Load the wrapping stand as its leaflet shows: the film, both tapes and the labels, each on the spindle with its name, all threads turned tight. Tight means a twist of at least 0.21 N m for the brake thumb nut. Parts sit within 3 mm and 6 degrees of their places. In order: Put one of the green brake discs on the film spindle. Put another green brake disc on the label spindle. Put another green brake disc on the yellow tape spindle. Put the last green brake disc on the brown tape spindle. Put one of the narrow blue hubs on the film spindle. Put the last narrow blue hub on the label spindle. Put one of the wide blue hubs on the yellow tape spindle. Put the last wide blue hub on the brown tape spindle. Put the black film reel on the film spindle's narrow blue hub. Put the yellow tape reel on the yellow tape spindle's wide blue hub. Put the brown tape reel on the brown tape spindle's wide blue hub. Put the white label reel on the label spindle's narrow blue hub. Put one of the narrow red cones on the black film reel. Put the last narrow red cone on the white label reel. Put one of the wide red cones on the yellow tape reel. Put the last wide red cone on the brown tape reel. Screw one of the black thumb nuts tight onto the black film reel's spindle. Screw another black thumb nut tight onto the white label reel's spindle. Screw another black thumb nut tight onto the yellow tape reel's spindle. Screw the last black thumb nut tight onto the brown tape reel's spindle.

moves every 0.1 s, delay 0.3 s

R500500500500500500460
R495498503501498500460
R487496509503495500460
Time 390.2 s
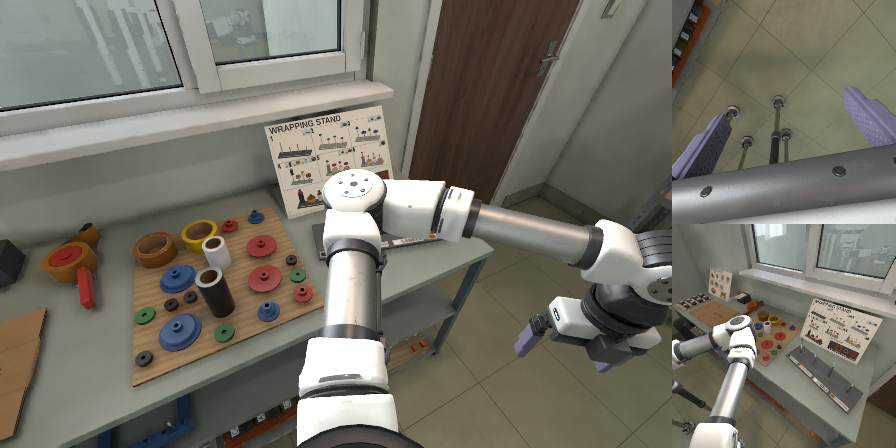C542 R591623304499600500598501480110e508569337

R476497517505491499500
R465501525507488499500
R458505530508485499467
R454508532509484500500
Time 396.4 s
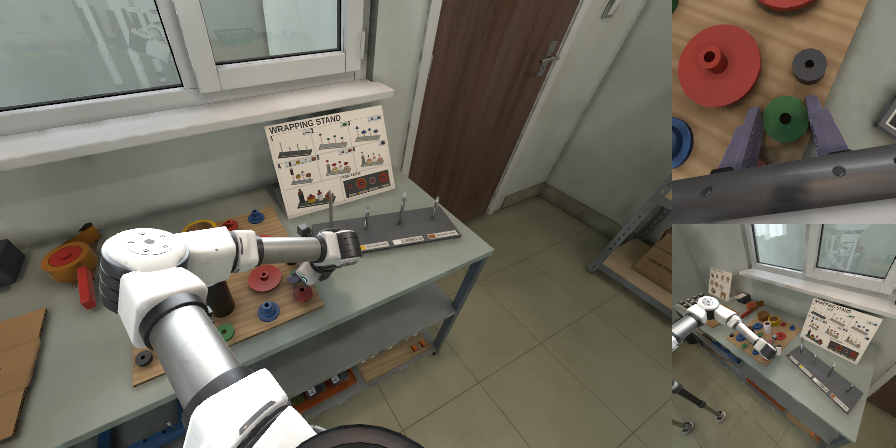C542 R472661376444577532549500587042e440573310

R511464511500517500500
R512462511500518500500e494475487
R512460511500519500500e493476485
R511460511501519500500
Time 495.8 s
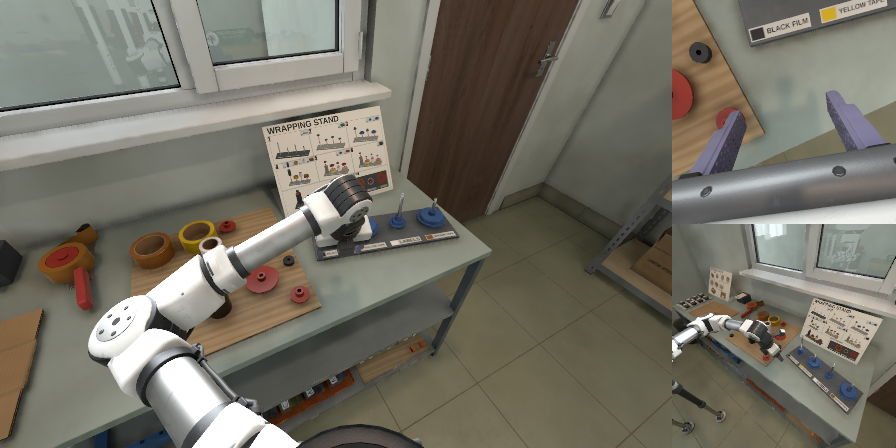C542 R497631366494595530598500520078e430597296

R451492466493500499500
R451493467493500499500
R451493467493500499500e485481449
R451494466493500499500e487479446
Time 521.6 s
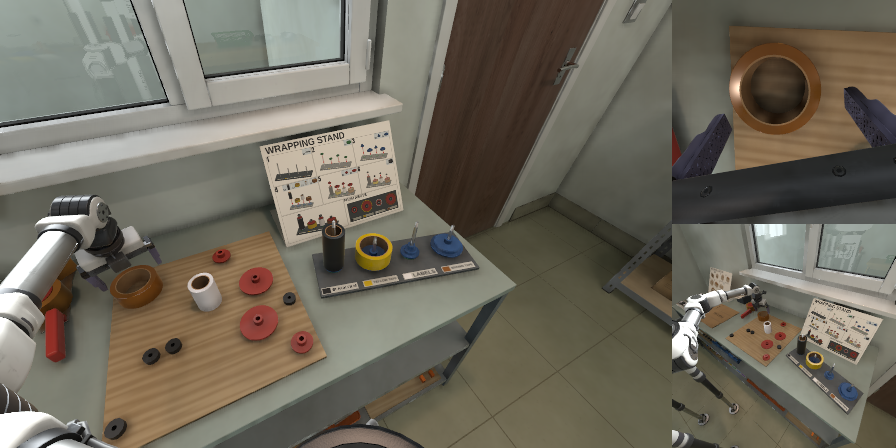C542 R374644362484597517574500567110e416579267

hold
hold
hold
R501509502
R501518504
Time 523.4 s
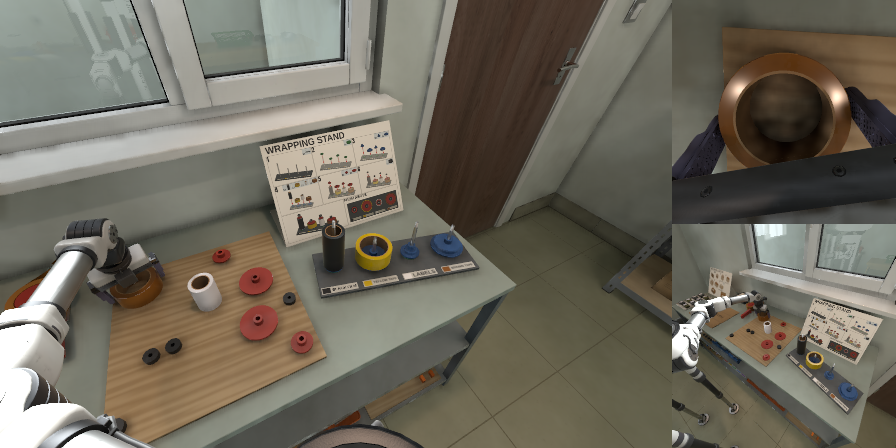C542 R373659363484597518574500567109e417587271

R500500500500500500494
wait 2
R501489501
R504479502
R513475508500501500500e500490499
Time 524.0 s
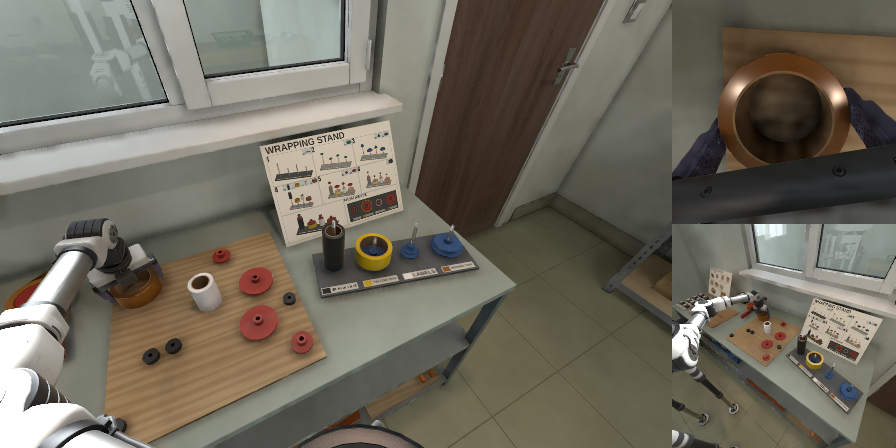C542 R373659363484597518574500567103e417587271

R524479514500502500500
R536479520500503500500
R543476522500504500500
R548473522500504500500
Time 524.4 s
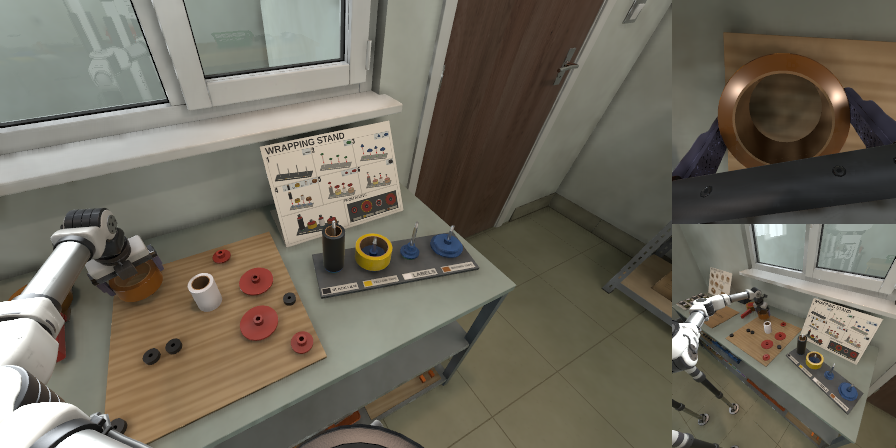C542 R378652366484597518575500566103e417584271

R550474522500504500500
R551476521500504500500
R551477519500504499500
R551477518500504499500
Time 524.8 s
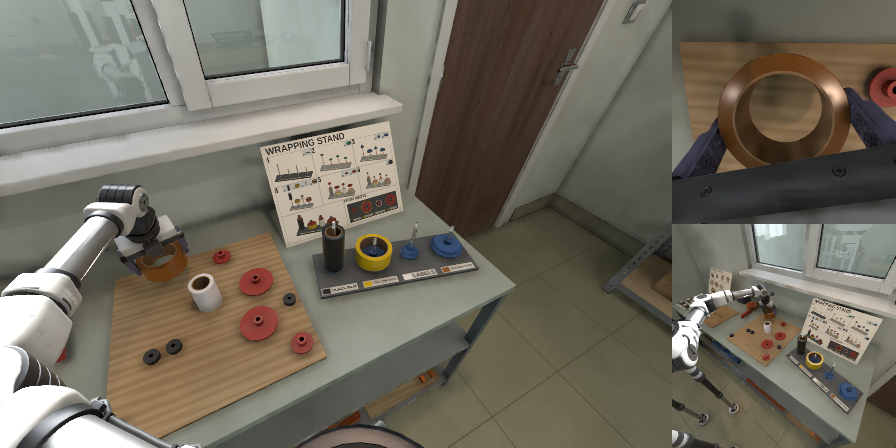C542 R396642375484597519578500563103e418578274

R551478518500504500500
R553479518500504500500
R553480516499504500500
R554480515500504499500
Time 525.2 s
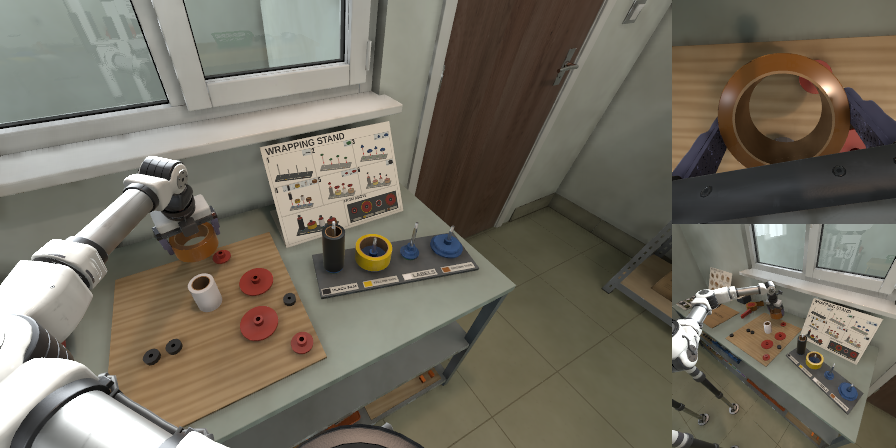C542 R416633383486597520581500558103e420573281

R554481515500505499500e512492521
R555482515500505500500e514493523
R555483514500504500500
R556484513500504500500
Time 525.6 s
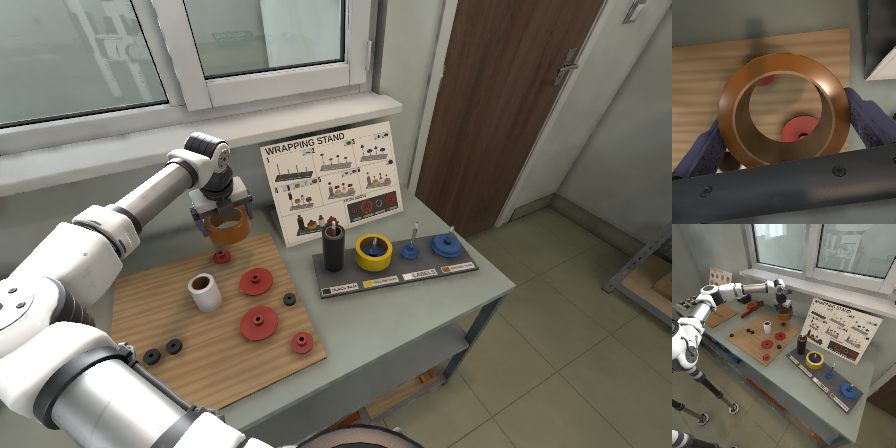C542 R437625389487597521584500553103e425568289

R555485512500504500500
R556487511500504500500
R557487511500504499500
R557488510500504499500
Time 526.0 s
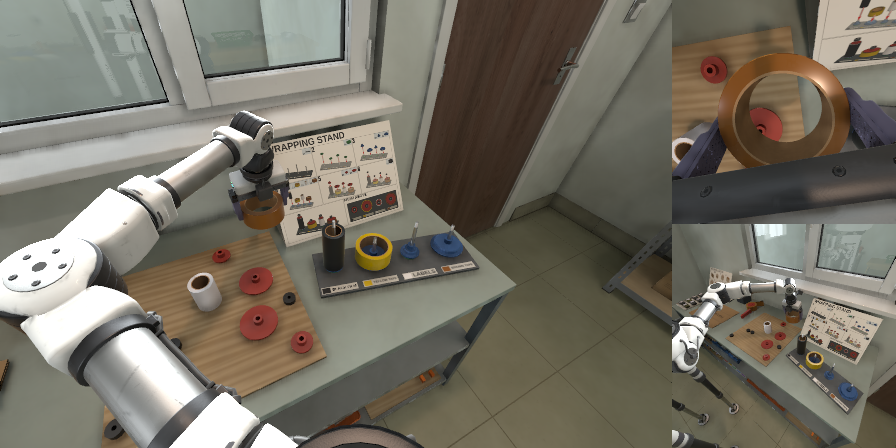C542 R459618395488597521587500549103e431564299

R557489510500504500500
R558491509500504500500
R558492508500504500500
R558494507500504500500
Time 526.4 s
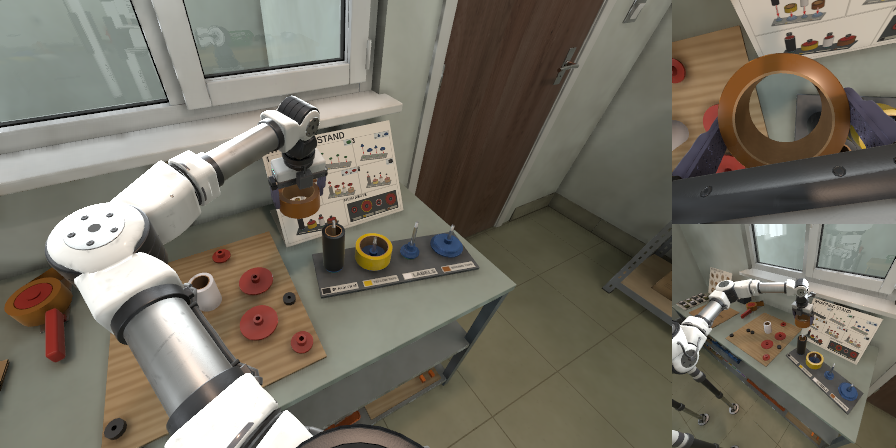C542 R482613399489597522590500544103e441561309

R558495507500504500500
R558497506500504500500
R558499505500504499500
R559502504501504499500
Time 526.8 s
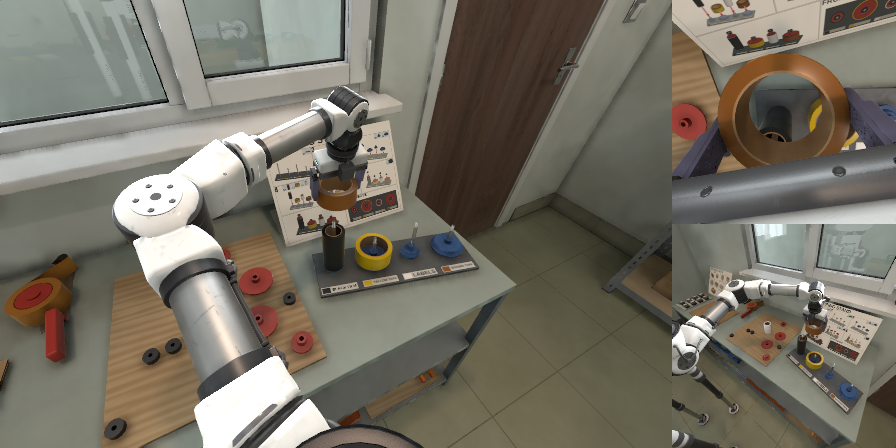C542 R505611402490597522592500539103e454559320

R559504503501504500500e538506520
R558506503500504500500
R558508502500504500500
R557511500500504500500
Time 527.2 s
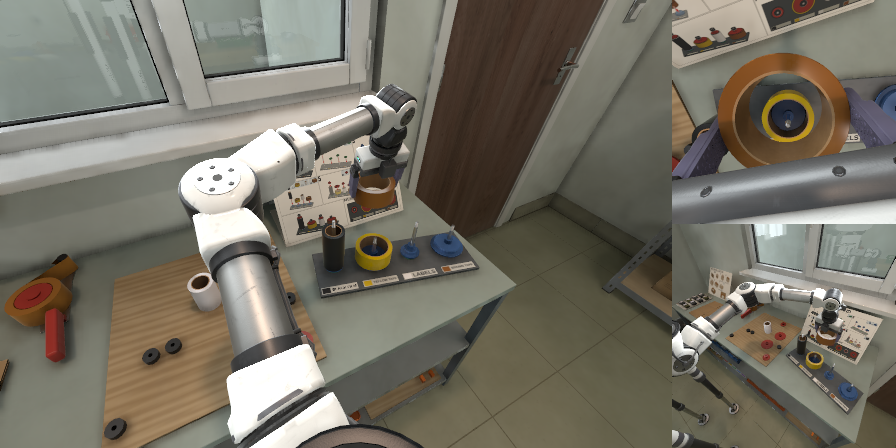C542 R528611404492597523594500534103e468559328

R557513499500504500500
R556517498500504499500
R555520497501504499500
R553523495501504500500
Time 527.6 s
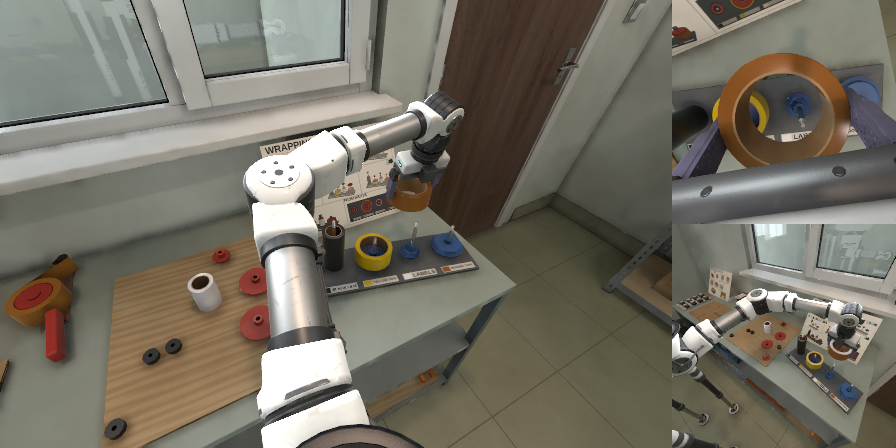C542 R552616405493597523596501529103e486562334

R549525494500504500500
R540523495500503500500
R529518496500503500500
R515510497
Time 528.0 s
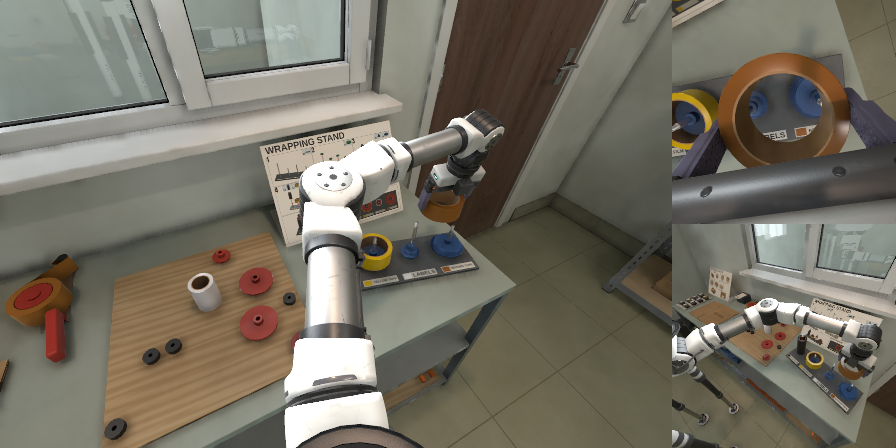C542 R573625403494597523597500524103e503567337

hold
hold
R500499500
hold
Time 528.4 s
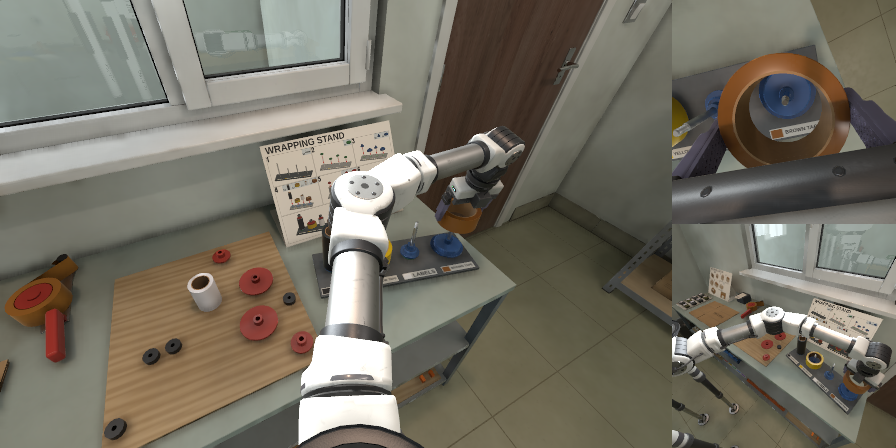C542 R580630402494597523598501521103e509570337

R500503501501500499500
R499510501502499498500
R498520501
R499529501
R500534501500500499500
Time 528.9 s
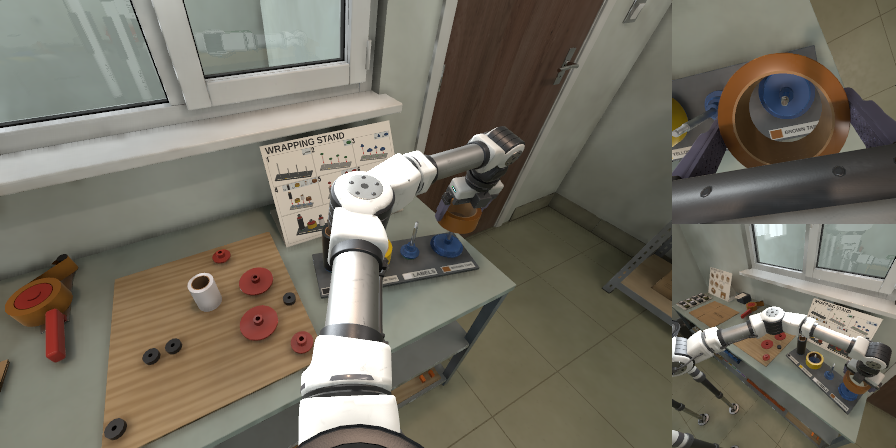C542 R581631402495597524598499521103e508571337

R500535500
R500531500
R500524500
R500517500
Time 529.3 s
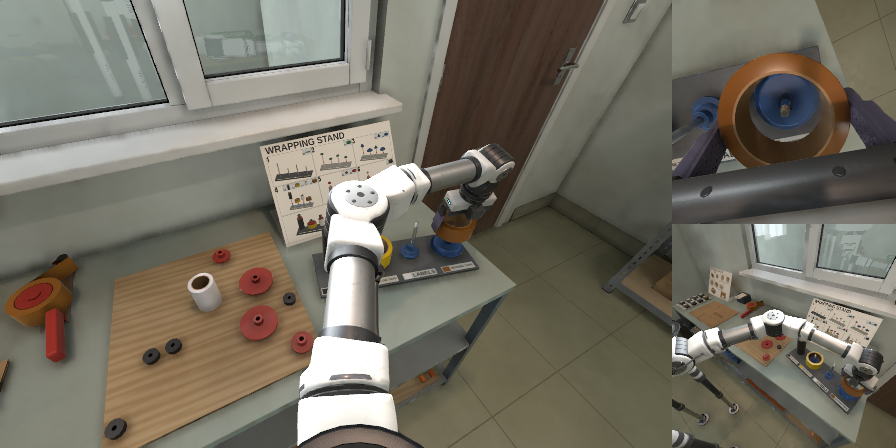C542 R580643403497597525598498522103e508577338

R500513500
R500510500500500500510
hold
R500501500
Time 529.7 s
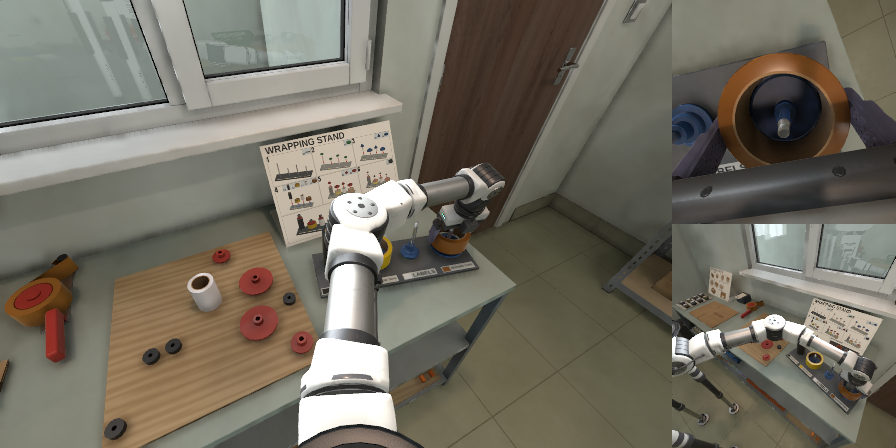C542 R580652403497597525598498522103e508581338

hold
hold
hold
hold
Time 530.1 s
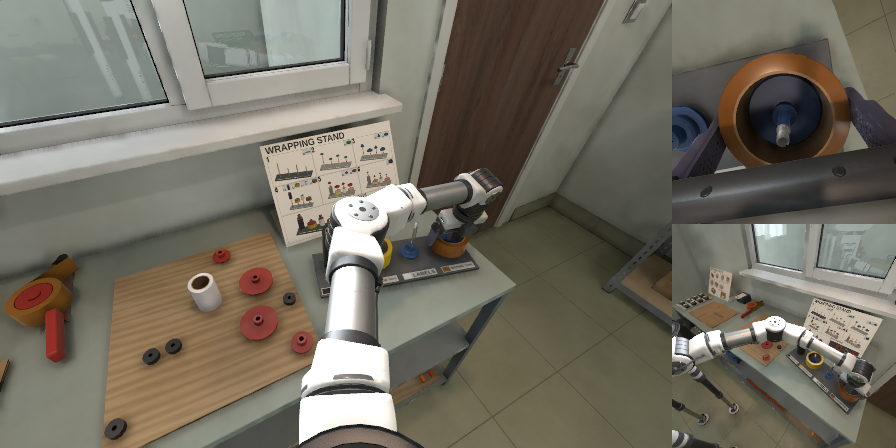C542 R580654403497597525598498522110e509582338

hold
R500486500
R499472500499500501500
R499459500
R499458499499500501494
R496456498499500501500
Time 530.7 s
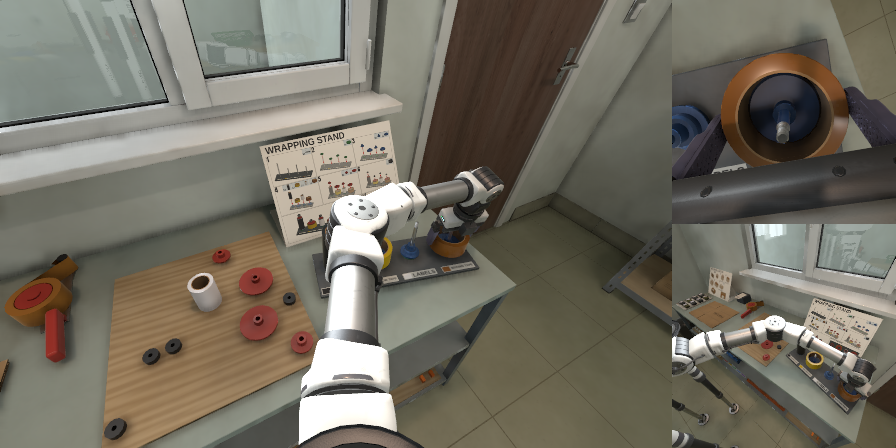C542 R580649403496597525598498522110e508579337

R490458495498500501500
R477462490e475482499
R464468484498499500494
R453475481497499499494
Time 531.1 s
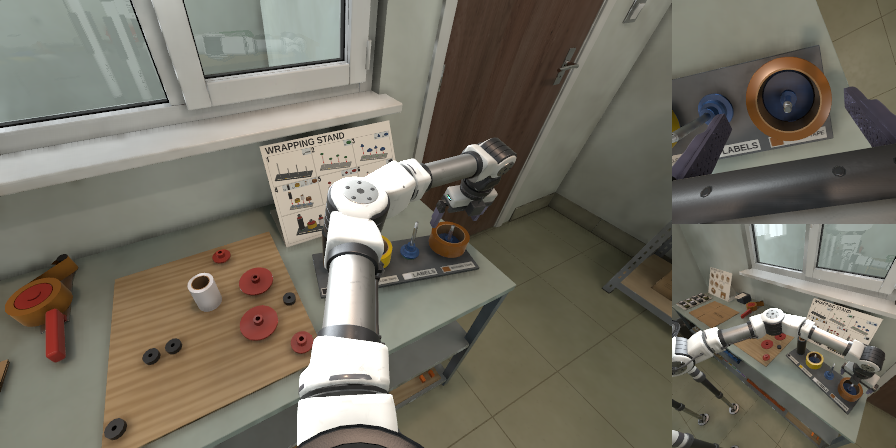C542 R578632402495597523598500522107e506570337

R449482479497499499494
R446489478497499500494
R445493478497499500494
R444495479497499500494
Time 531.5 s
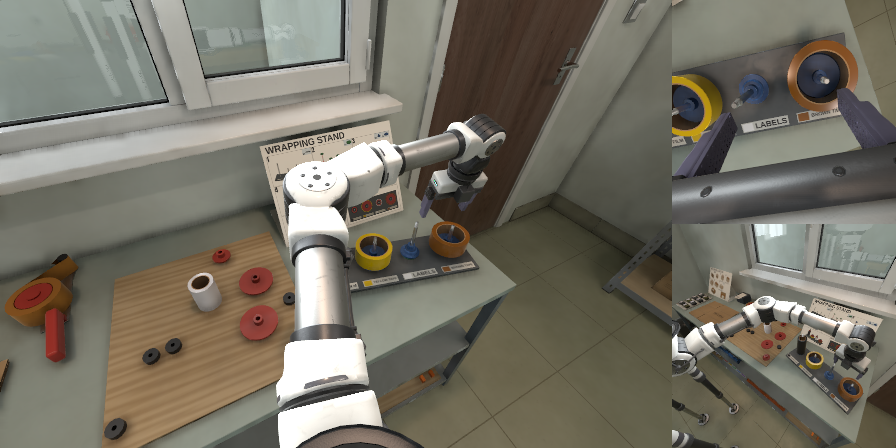C542 R562621395496598521597499523095e487564335

R444497479497499500494
R444499479497499500494
R444501479497499500494
R444502480497499499500
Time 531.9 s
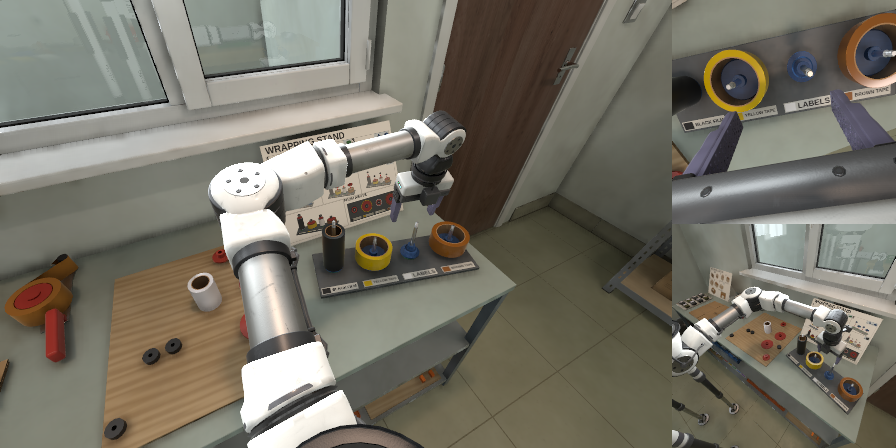C542 R540618386496598517597500524083e466562328

R444503480
R444505480497499500500
R444505481497499500500
R444505482497498500500
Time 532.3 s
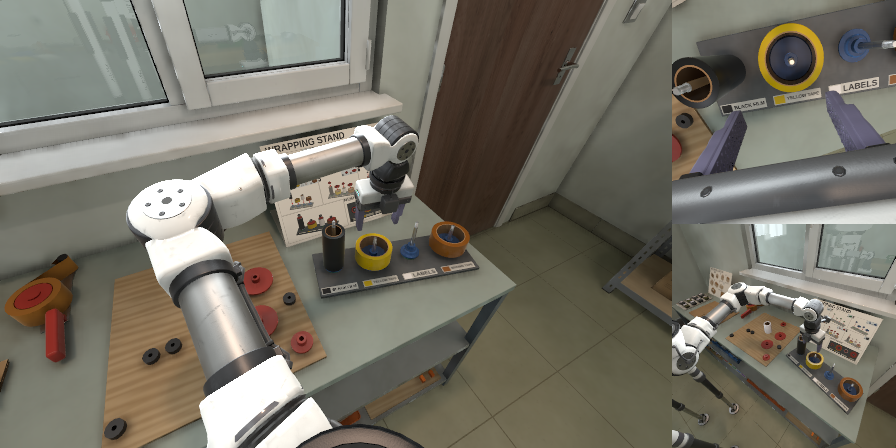C542 R518619378497599514597499525077e447562315

R444506483e467508462
R444507483498499500500e470511462
R444507483497499499500e473509461
R444508484e477507462
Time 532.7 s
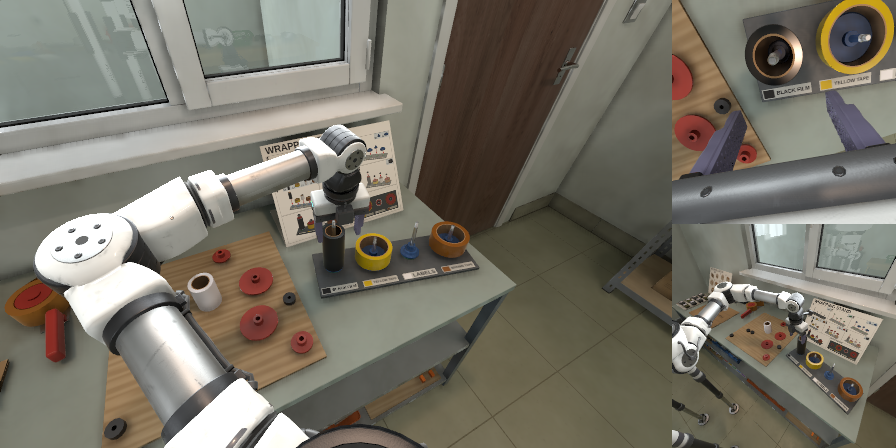C542 R496621370497599511596500527077e433564301

R444509485497499500500
R444510486497499500500
R443509486
R443510487498499500500
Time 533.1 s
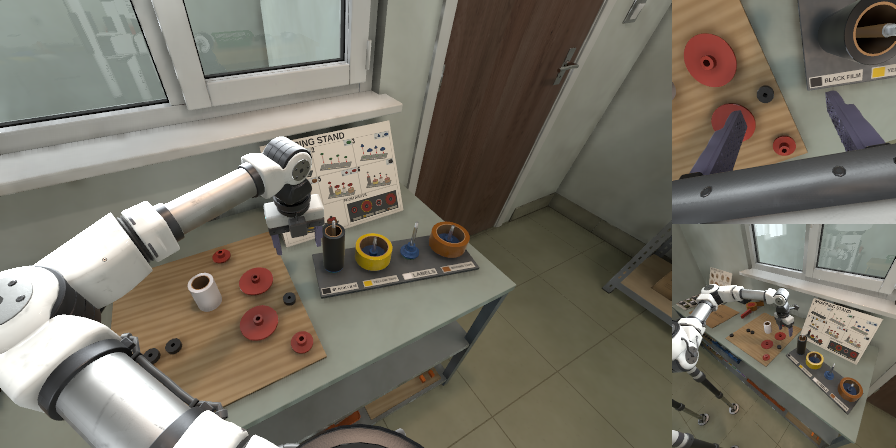C542 R473624363498600508596499528077e423568285

R443511489498498500500
R443513491497498499500
R443513492
R444513494498499500500
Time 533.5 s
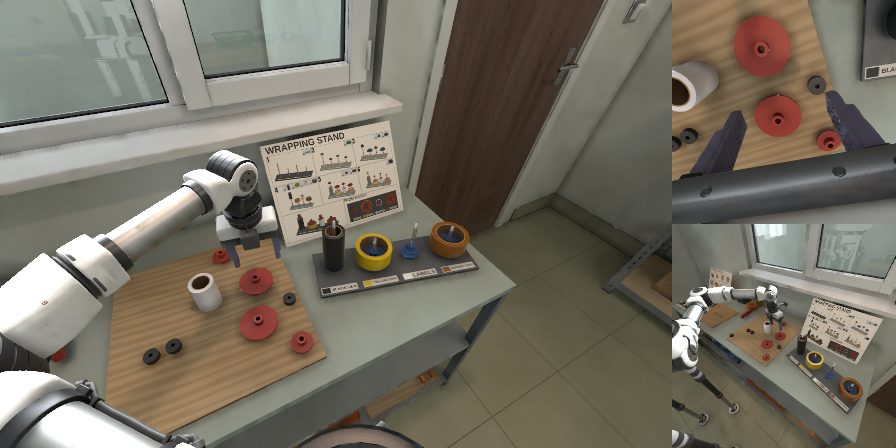C542 R451628358499600505595500530077e417571272

R447514497498499500500
R456513499498499500500
R466510501
R481505501
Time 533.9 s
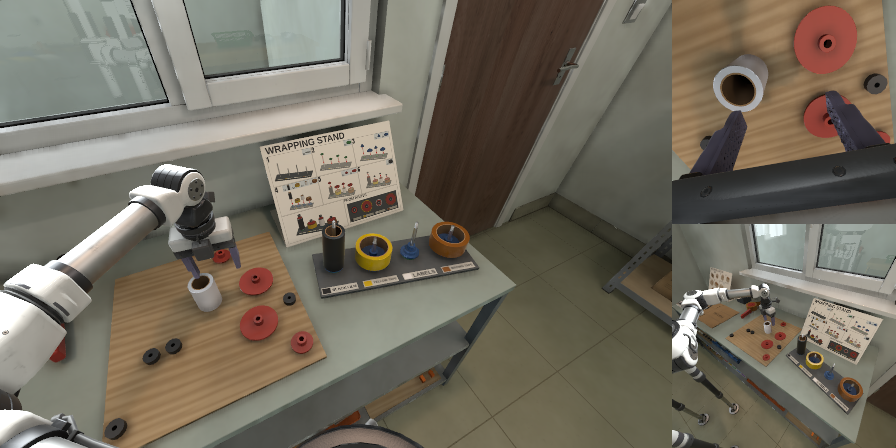C542 R429634356500600501595499531077e416574265

hold
hold
hold
hold
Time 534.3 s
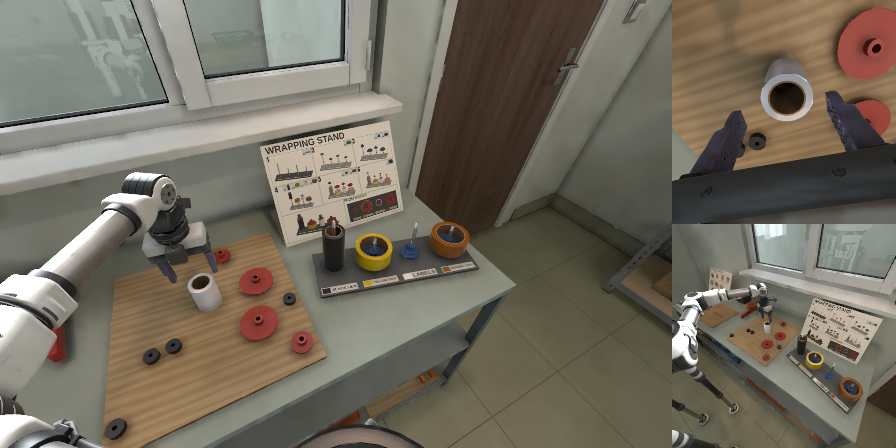C542 R419636356500600500595500531077e416575265

R502510499
R504521499499500500500
R503529499
R501529500
R500527500
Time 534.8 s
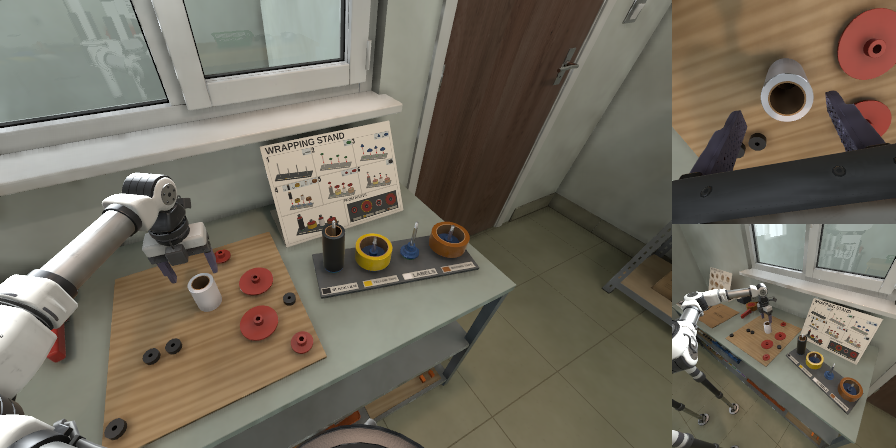C542 R420639355500600500595500531077e415577265

R500524500
R500515500
hold
hold
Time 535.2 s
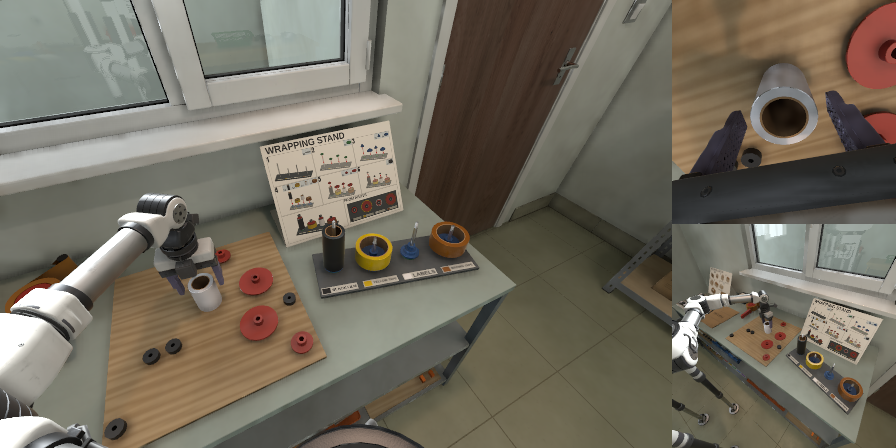C542 R421650355500600499595500531077e416582266

R500500500500500500494
hold
hold
hold
R500500500500500500494
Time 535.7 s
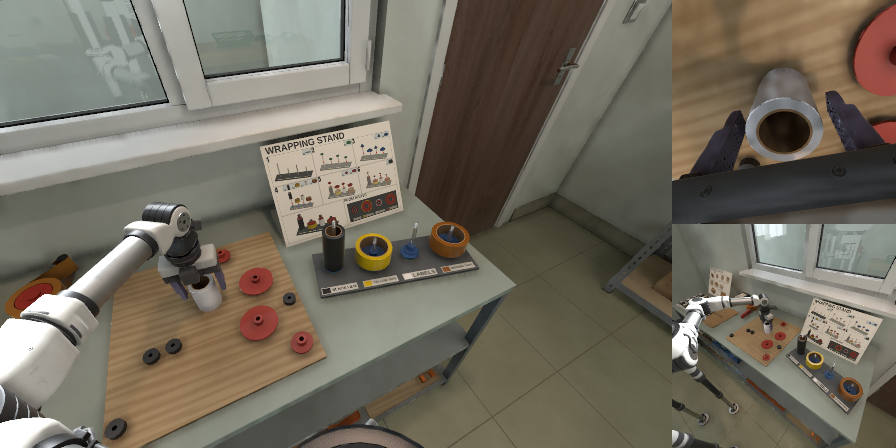C542 R420653355500600499595500531077e416583266

hold
R500500500500500500494
hold
R500500500500500500494
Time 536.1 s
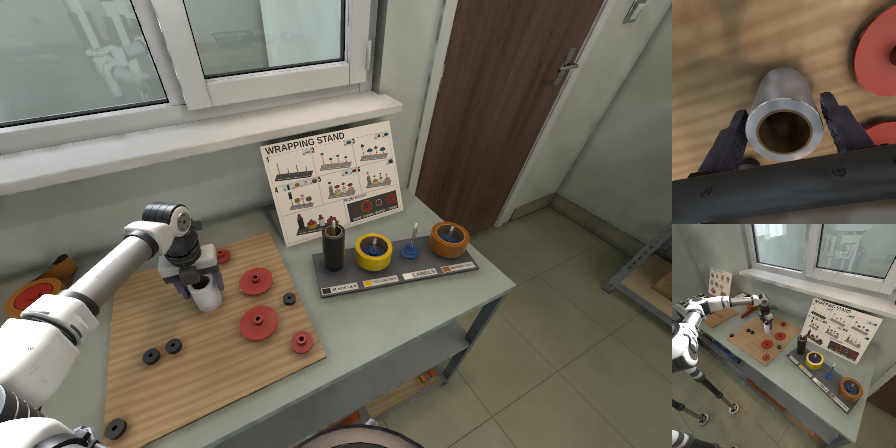C542 R420653355500600499595500531067e416583266

hold
R500500500500500500494
hold
hold
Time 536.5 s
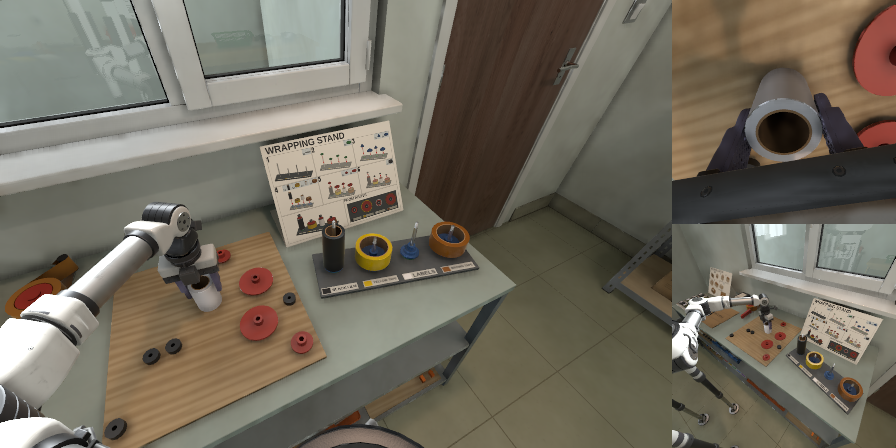C542 R421653355500600499595500531057e416583266

hold
R501489500
R504478500
R514473500
R526476499e500492501
R539479500500501500500
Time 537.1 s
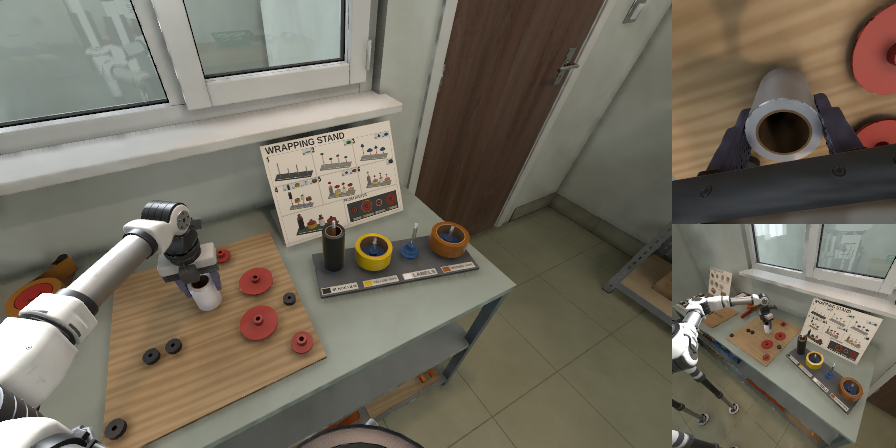C542 R421649355500600500595500531057e416581266

R547479501
R552480502500502500500
R554480502
R554482502
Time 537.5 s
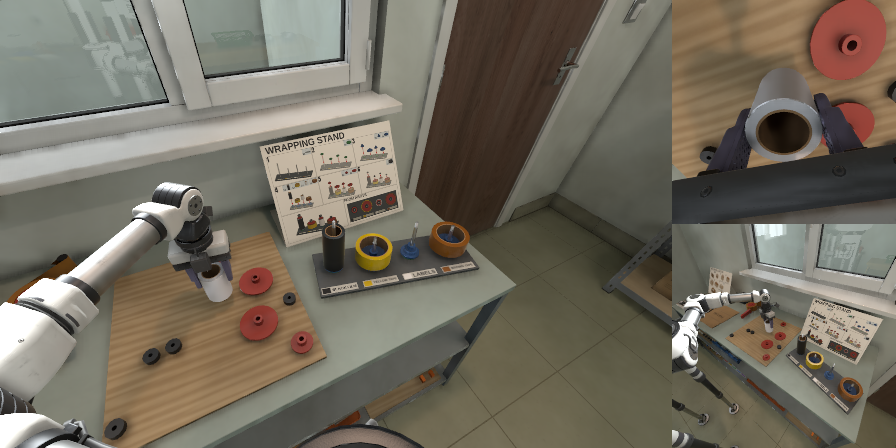C542 R435640355500600500595500531057e416577267

R554482503500501499500
R554483505
R554484506500502499500
R555485506
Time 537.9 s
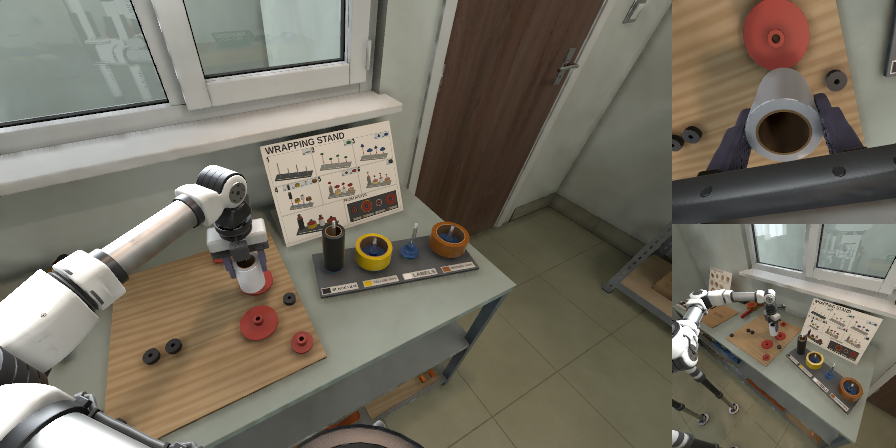C542 R456632356500600500596500529057e418572274

R554485507
R554485508499501500500
R554486509
R555486510500502500500
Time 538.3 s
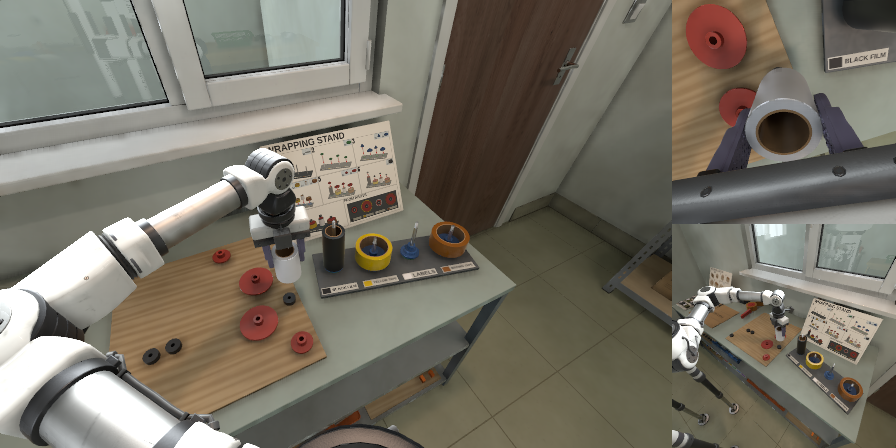C542 R478626359500600500596500528057e423568287

R554487512
R553487514
R553488515500501499500
R553489517
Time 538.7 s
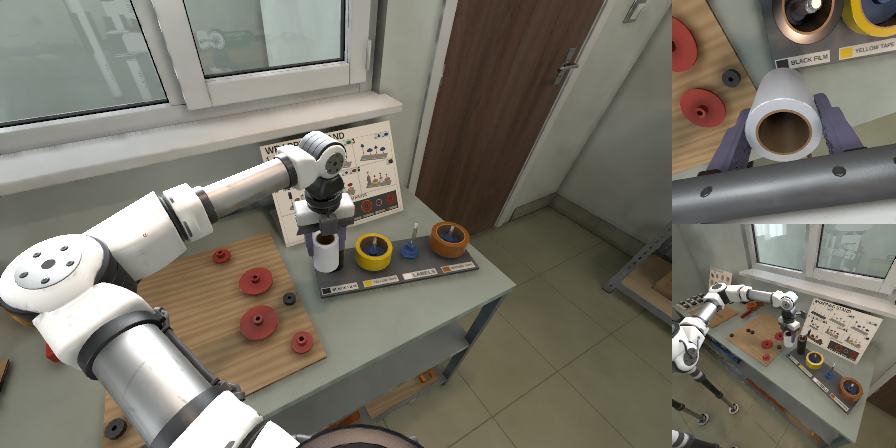C542 R499620363499600500597501526057e434564302

R552489519
R551490521500501500500
R550492524500502500500
R549494527
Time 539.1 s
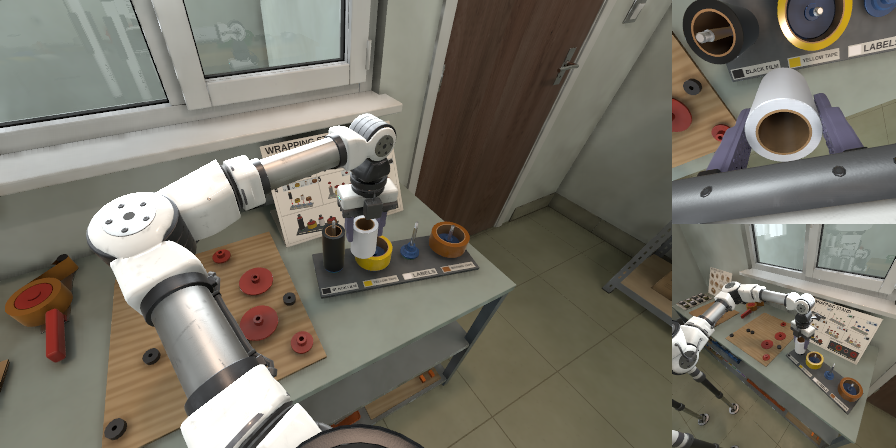C542 R520616370500600500597500525057e448562316

R547495531501501499500
R543496535501501499500
R538499537
R529501533501501500500
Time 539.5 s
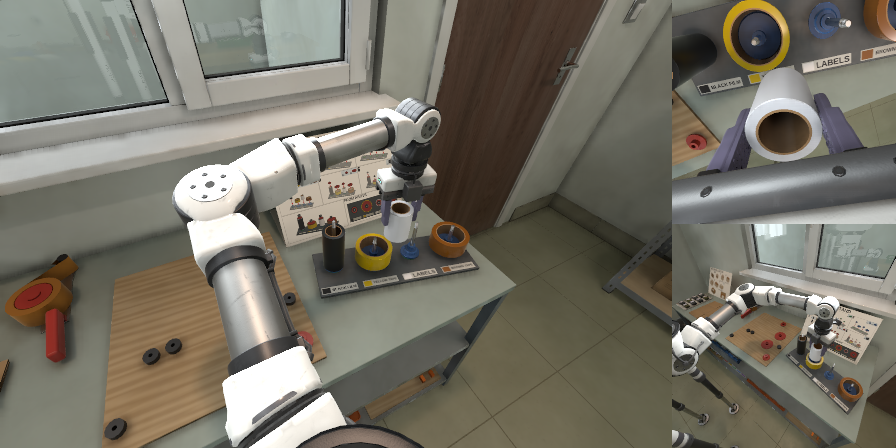C542 R540613381500600499597500523057e468561328

R519502527501501500500
R508501516
hold
R499500501
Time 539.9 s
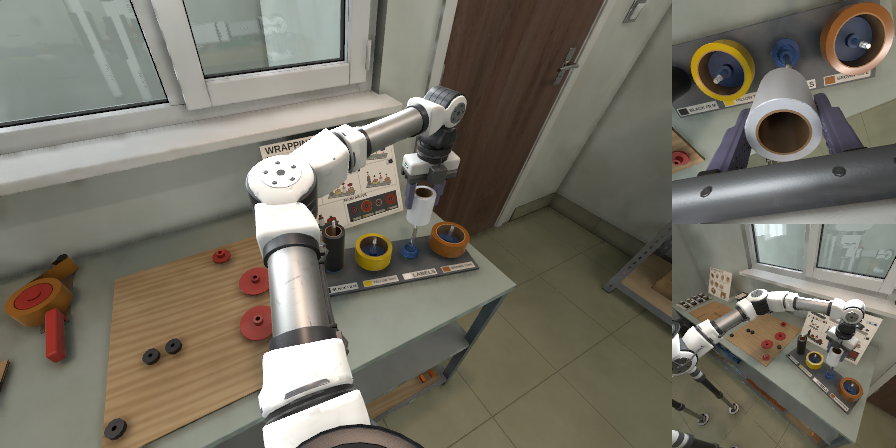C542 R552613394500600499598500522057e485562334

hold
hold
R499507500
R497516500
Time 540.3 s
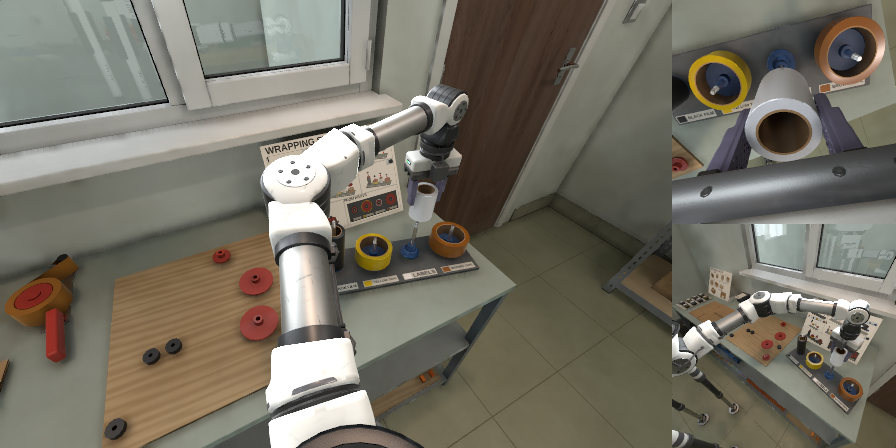C542 R553613396500600500598500522057e487562334

R497525500
R499529501
R500536500
R500542500
R500544500
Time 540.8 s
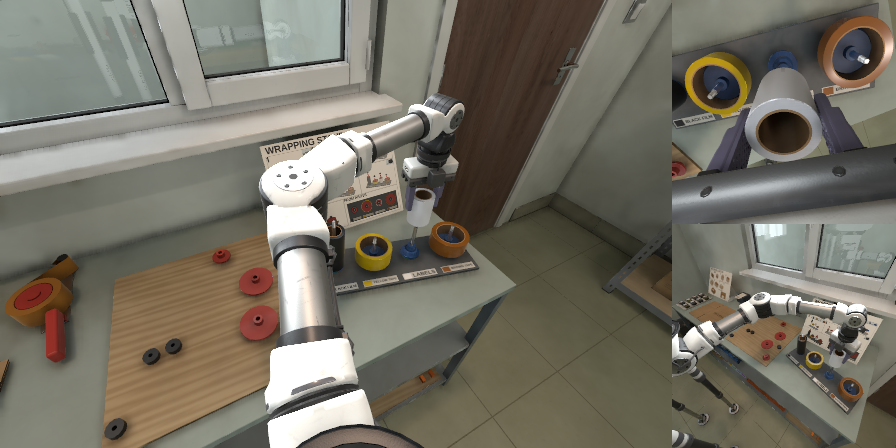C542 R552620396500600500598500522057e485566335

R500541501
R500531500
R500523500
R500516500
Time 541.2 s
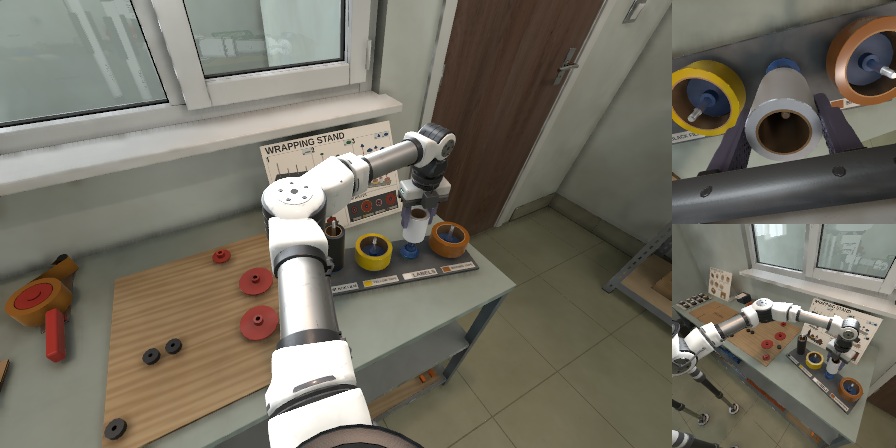C542 R552637395500600500598500521057e485575335

R500514500500500500518
R500509500
hold
hold
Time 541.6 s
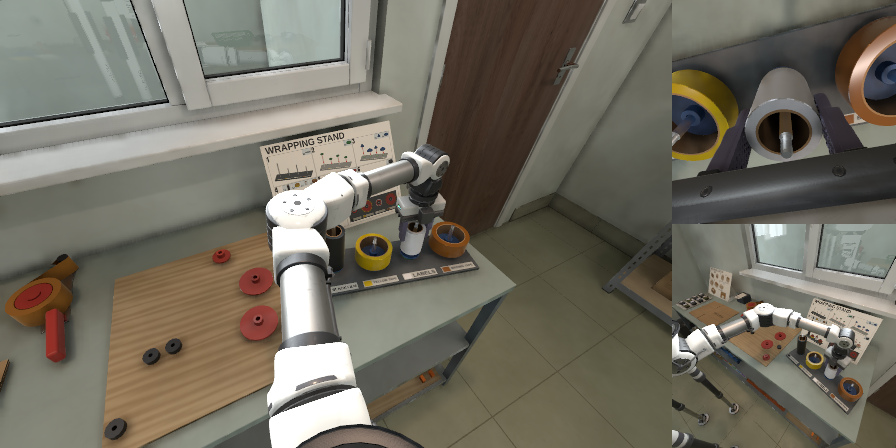C542 R552646395500600500598500521057e485579336

hold
hold
hold
hold
